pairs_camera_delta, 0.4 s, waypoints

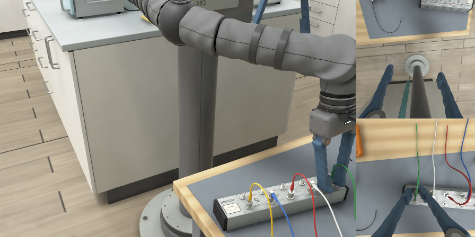R 311 128 732, 10 92 38, -86 27 -44, 20. L 253 -216 901, 1 86 52, -98 11 -17, 124. Camera 546, -1 -86 -52

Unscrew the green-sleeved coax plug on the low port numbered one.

R: position x=-1 y=+0 z=+0 rotation rx=+0.0 ry=+34.4 rz=+20.6 grip=-20 | L: position x=+0 y=+0 z=+0
